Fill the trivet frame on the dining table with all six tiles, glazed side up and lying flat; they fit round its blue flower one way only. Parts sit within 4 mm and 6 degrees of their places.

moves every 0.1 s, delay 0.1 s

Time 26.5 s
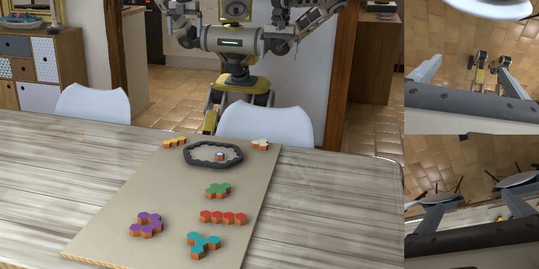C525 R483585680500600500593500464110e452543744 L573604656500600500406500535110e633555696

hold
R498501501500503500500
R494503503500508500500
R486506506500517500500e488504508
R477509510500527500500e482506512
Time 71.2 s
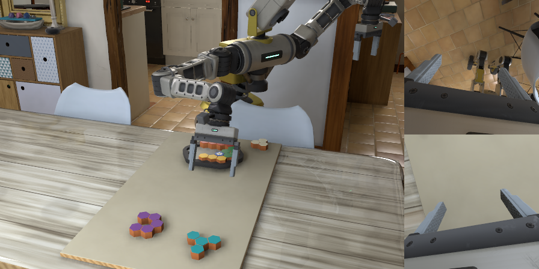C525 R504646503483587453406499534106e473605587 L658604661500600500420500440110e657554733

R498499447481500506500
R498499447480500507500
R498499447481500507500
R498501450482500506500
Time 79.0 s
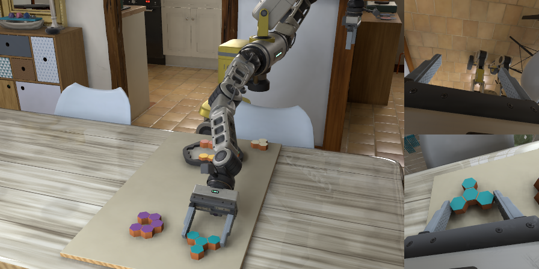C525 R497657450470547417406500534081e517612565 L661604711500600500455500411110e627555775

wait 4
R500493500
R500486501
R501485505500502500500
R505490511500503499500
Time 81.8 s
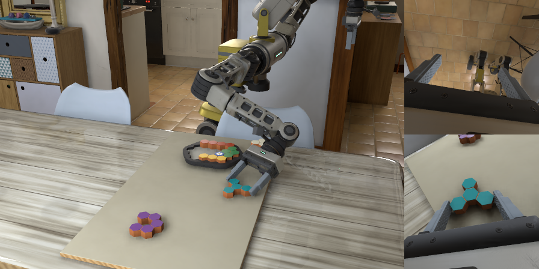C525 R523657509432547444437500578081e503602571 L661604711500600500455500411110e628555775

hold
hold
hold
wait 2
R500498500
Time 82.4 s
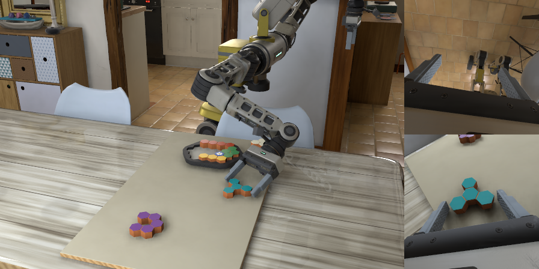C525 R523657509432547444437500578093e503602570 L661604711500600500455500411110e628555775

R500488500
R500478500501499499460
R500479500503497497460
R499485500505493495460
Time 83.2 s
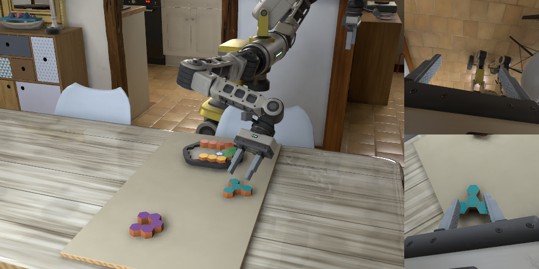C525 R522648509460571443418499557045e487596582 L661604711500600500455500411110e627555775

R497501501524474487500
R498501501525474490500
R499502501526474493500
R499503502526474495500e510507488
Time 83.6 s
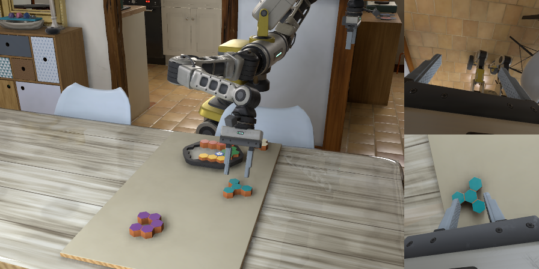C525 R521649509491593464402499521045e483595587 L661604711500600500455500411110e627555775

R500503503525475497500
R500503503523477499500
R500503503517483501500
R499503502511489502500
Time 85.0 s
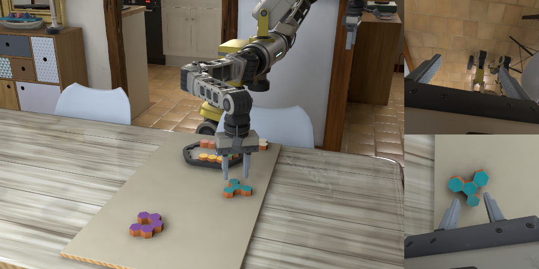C525 R521650511500600500401500485045e493599577 L661604710500600500455500411110e628554774

R506500499 L501500497 B500500491
R508500499500499500500 L501500497500501500500 B500500490
R510500498500498500500 L500500497 B500500488
R513500498500497500500 L500500497500501500500 B500500486
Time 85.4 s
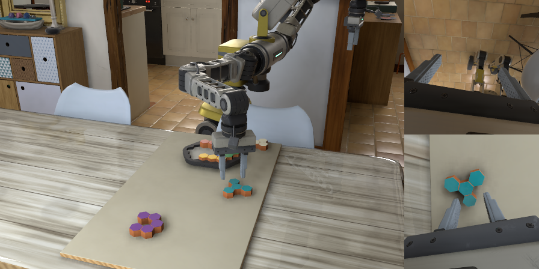C525 R518650511500600500401500486045e491599578 L662604705500600500451500413110e631554771

R515500497 L500500496 B500500484
R517500497500498500500 L501500496500501500500 B500500483
R520500497500497500500 L501500497 B500500481
R522500496500496500500 L500500498500501500500 B500500480
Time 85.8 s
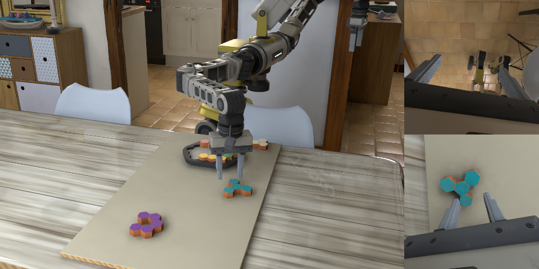C525 R517650511500600500401500487045e489600578 L662604698500600500445500416110e635553765

R523500496500496500500 L500500498 B500500479
R525500496500496500500 L500500498 B500500478
R527500495500496500500 L500500498 B500500477
R528500495500496500500 L500500498500501500500 B500500476
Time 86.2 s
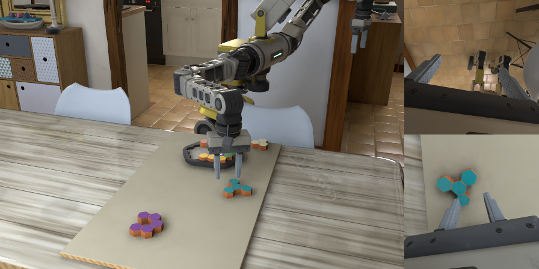C525 R515650512500600500401500487045e487602578 L662604691500600500440500420110e639553760

R529500495500495500500 L500500498 B500500476
R530500495500495500500 B500500476
R530500494500495500500 B500500476
R530500494500495500500 B500500476
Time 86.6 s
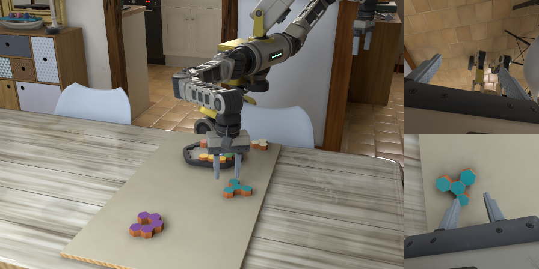C525 R515650512500600500401500488045e487604577 L662604682500600500434500425110e644553753

R530501495500495500500 B500500477
R531500495500495500500 L500500501 B500500478
R530500495499496500500 B500500479
R529500495499496500500e517500490 L500500501500499500500 B500500479
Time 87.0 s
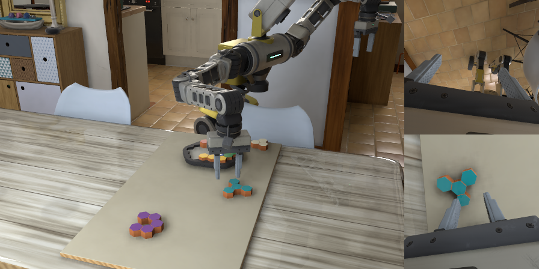C525 R516650512500600500401500487045e487607577 L661604674500600500428500431110e649553745

R527500495500495500500e518499491 L500500502 B500500480
R526499495500496500500e518499491 B500500482
R525500496500496500500 L501501502 B500500484
R523500496500496500500 L501500503500499500500 B500500485
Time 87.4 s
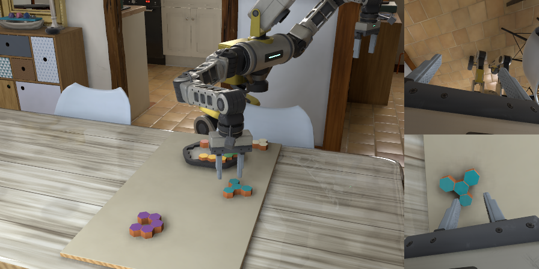C525 R517650511500600500401500486045e488606577 L660604669500600500425500434110e652553740

R521501496500497500500 L501500503 B500500487
R519500497500497500500 L500500503 B500500489
R517500497500497500500 L500500503500499500500 B500500491
R514500498 L501500503 B500500493
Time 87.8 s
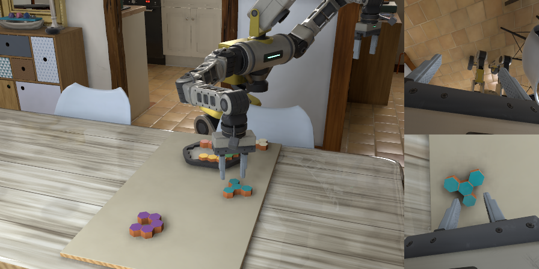C525 R519650511499600500401499485045e491607576 L660604666500600500423500436110e653554738

R512500498500498500500 L501500503 B500500495
R509500498 L501500504500499500500 B500500497
R507500499 L501500504
R506500499500499500500 L501500503500499500500
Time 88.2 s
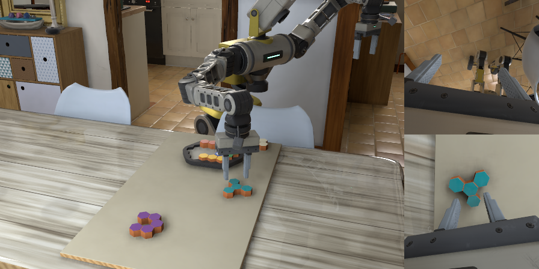C525 R522650510499600500401499484045e493607575 L660604667500600500424500435110e654554739

R504500499 L500500502
R502500500 L500500502
R501500500
hold
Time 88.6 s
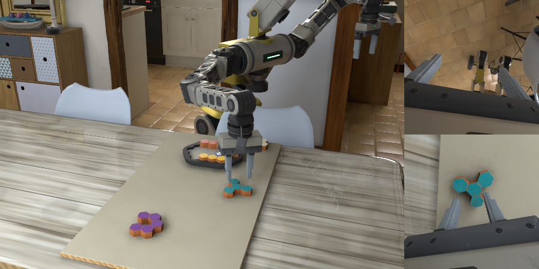C525 R523650510499600500401499483045e494607575 L660604668500600500424500435110e654555739

hold
R495501501
R492503501
R493506500500501499500
R498509500
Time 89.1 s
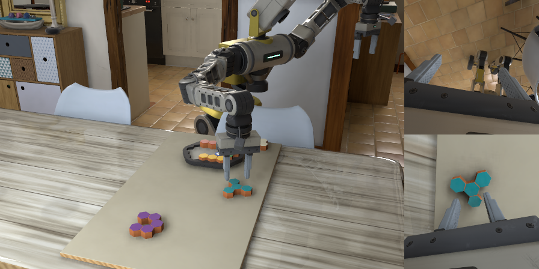C525 R521651511499600500401499484045e492607576 L660604668500600500424500435110e654555739

R500511500
R500512500
R500510500
R500507500
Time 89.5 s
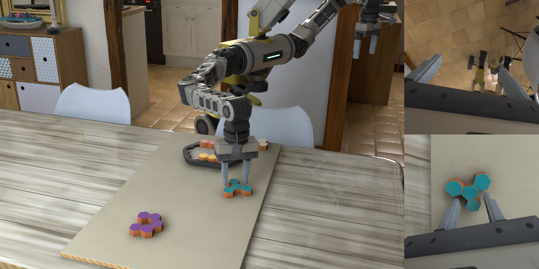C525 R521656510500600500401500484045e492608576 L660604668500600500424500435110e654554739

R500504500
hold
hold
R500500500499500500460
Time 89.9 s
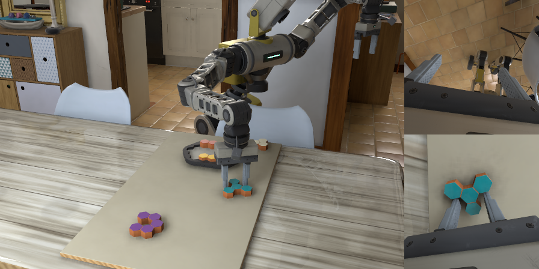C525 R521658510500600500401500484045e491609576 L660604668500600500424500435110e654554739

R500500500499500500460
R500500500500500500460
hold
hold
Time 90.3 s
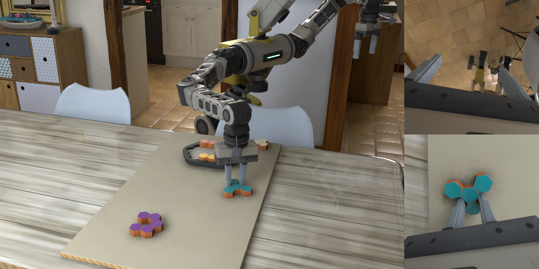C525 R521658510500600499401500484026e491609576 L660604668500600500424500435110e654554739

hold
R500490500
R500480501
R497473507
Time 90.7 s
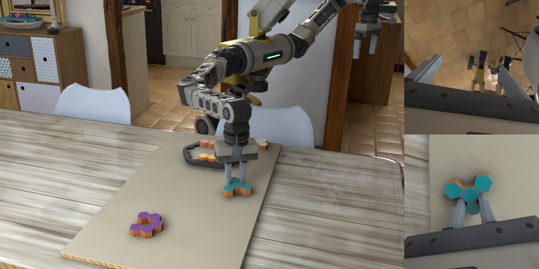C525 R521655510500600500401500484026e491609576 L660604668500600500424500435110e654554739

R493472514
R486479527500499500500
R481487540
R476494549501499500500
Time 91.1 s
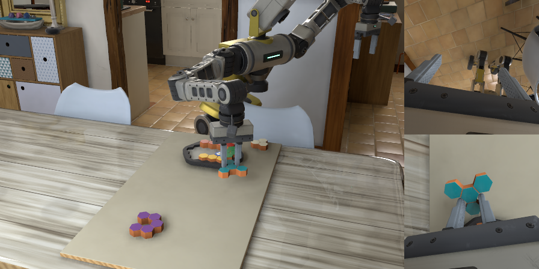C525 R516644522500600499401500483026e479605582 L660604668500600500424500435110e654554739

R475497552
R474499554501499500500
R474500554
R476502551501499500500
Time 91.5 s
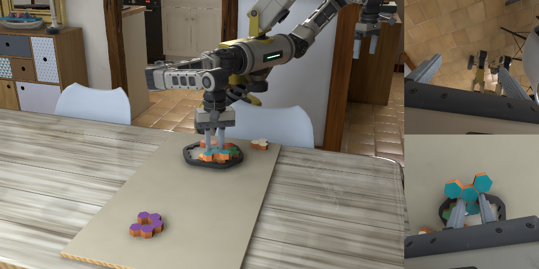C525 R505644545499600499402499482026e459601600 L660604668500600500424500435110e654554739

R479504545e474493540
R484507533501499499500
R490509520501499499500
R496509510
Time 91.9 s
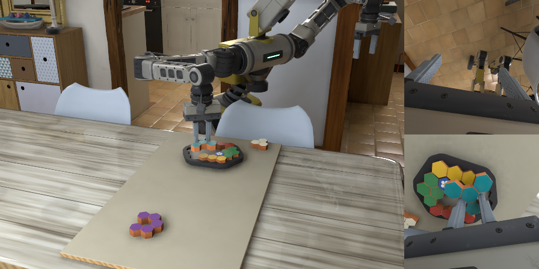C525 R498646559500600499402500481026e451598614 L660604668500600500424500435110e654554739

R499507503
hold
hold
hold
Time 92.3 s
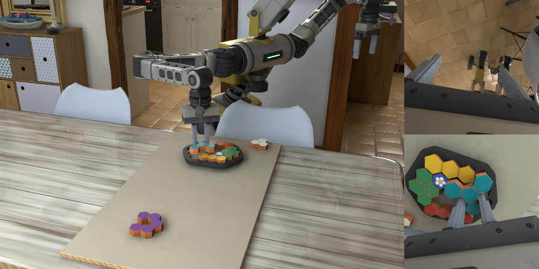C525 R497648560500600500402500481026e451598615 L660604668500600500424500435110e654554739

R500501500
R500503500
R499504501
R500505501
R500507500
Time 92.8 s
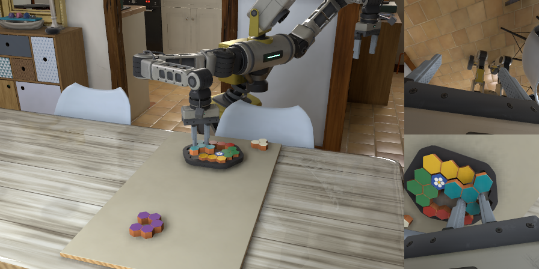C525 R497650560500600500402500481026e450598615 L660604668500600500424500435110e654554739

R500508500
R500507500
R500507500
R500506499
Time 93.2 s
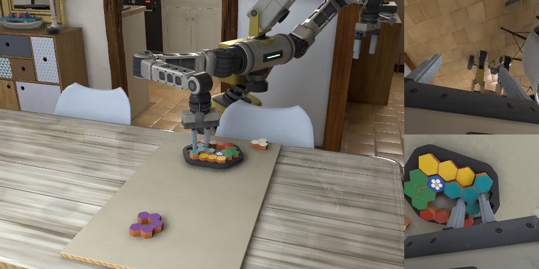C525 R497653560500600500402500481026e450598615 L660604668500600500424500435110e654554739

R500504499
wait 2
R500500500
hold
R500500500500500500510
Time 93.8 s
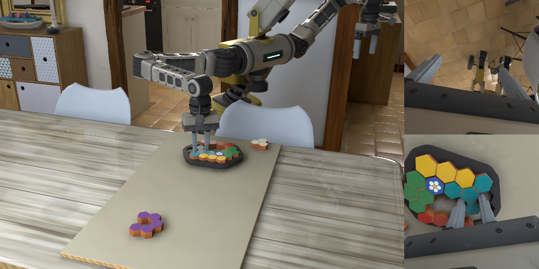C525 R497655560500600500402500480026e451598615 L660604668500600500424500435110e654554739

R500500500500500500506
hold
hold
hold
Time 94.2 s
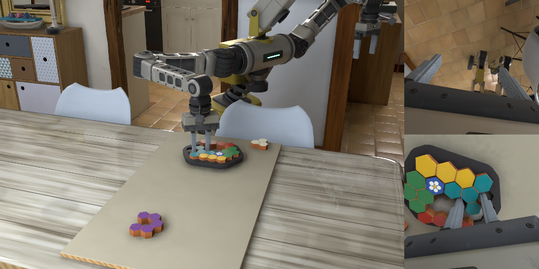C525 R497655560500600500402500480032e451598615 L660604668500600500424500435110e654554739

hold
R500490500
R500482499500500500540
R498483494498501500540
R495489486496502499531
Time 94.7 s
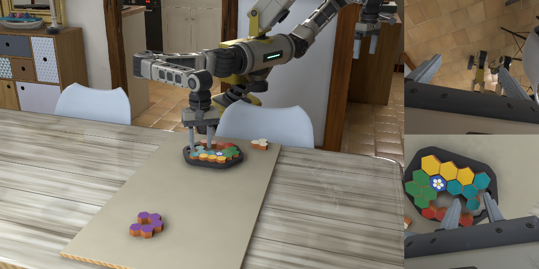C525 R497650559500600499402500481059e451598615 L660604668500600500424500435110e654554739

R490493472493504499500
R485495459490506498500
R482497452487508498500e503504493
R480498448485508499500e504506491
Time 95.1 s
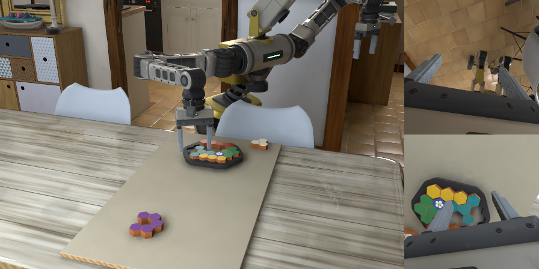C525 R491647543502599485401500489075e452598613 L660604668500600500424500435110e654554739

R480498446485508499500
R480499446485509500500
R480499446484509500500
R480499446484508500500
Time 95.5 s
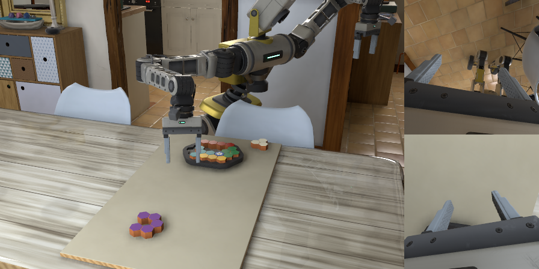C525 R482646520499593463400500502075e455600607 L660604668500600500424500435110e654555739

R480499446484508501500
R480499446485509502500
R481498446485509502500
R481499447484508502500
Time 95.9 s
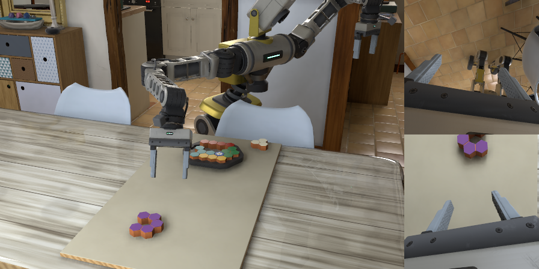C525 R474646500493585447401500513075e459602600 L660604668500600500424500435110e654555739

R482501450485508503500
R484504456487508503500
R488506467490505503500
R492508480494503502500
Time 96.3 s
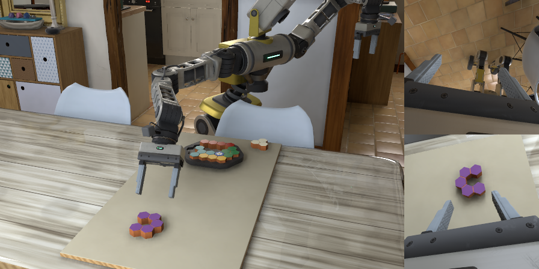C525 R466647478483571432403500525075e471606588 L660604668500600500424500435110e654555739

R496508490497502501500
R499507496
hold
hold
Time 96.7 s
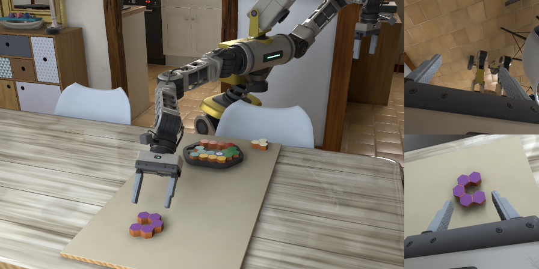C525 R465650476481570431404500526075e473607586 L660604668500600500424500435110e654555739

hold
hold
R500505498
R499510496
R499514495
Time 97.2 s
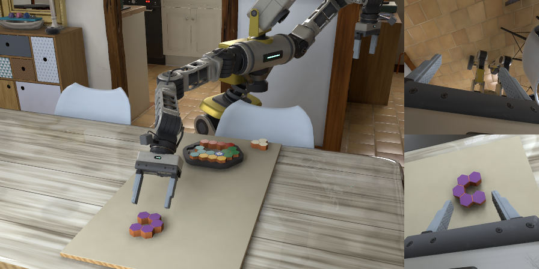C525 R465650476481569431404500526075e474608586 L660604668500600500424500435110e654554739

R499515495499500500500
R499513496
R500509497
R500504499
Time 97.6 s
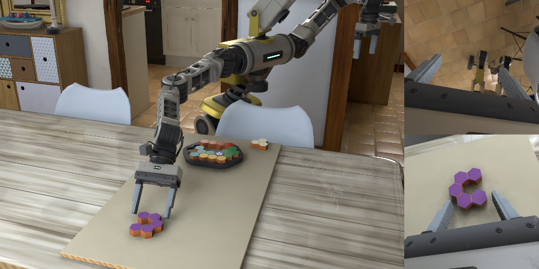C525 R465656474481569430404500526075e477610584 L660604668500600500424500435110e654554739

hold
hold
R500500500500500500460
R500500500500500500460
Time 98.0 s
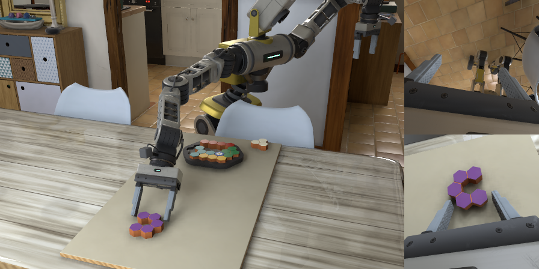C525 R465657473481569430404500526075e477611583 L660604668500600500424500435110e654554739

R500500500500500500460
R500500500500500500490
R500500500500500500490
R500500500500500500490
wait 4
R500493500
R500486501
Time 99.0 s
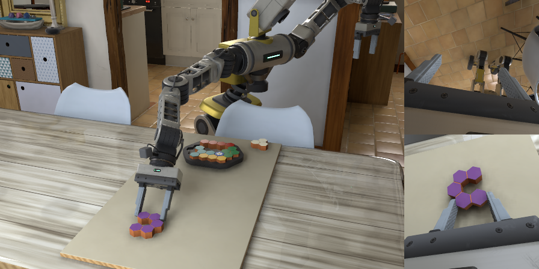C525 R465657473481569430404500526056e477610583 L660604668500600500424500435110e654555739

R502485506
R505489513
R508493525
R512496537
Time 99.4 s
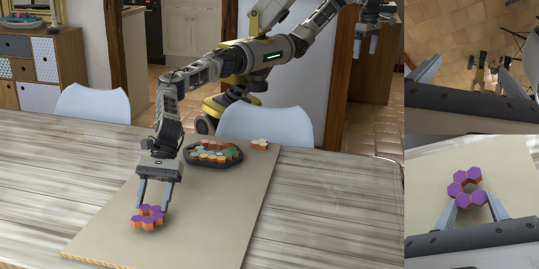C525 R466652477481569430404500527056e469607589 L660604668500600500424500435110e654554739

R515498545
R516500548e471486533
R516501549e475490532
R516501549
